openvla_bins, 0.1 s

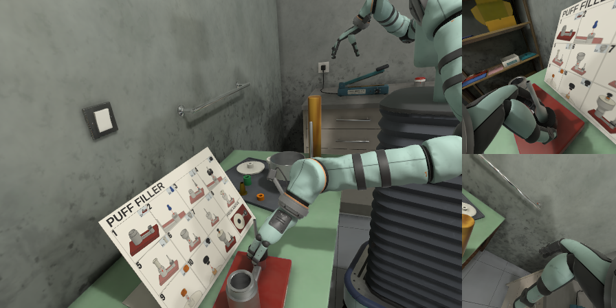R 486 -419 1085, 14 92 38, -73 -16 67, 81, tips 13 -10 103, 18 89 104, 3 90 105. L 59 212 566, -27 76 59, 53 -39 75, 38, tips 14 -11 105, 18 -61 106, 4 -62 106. Base. Camera 489, -13 -92 -38

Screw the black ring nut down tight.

128 128 128 128 128 128 255 128 128 128 128 128 128 128 128 128 128 128 128 128 128 128 66 130 117 122 128 135 125 128 132 126 128 128 128
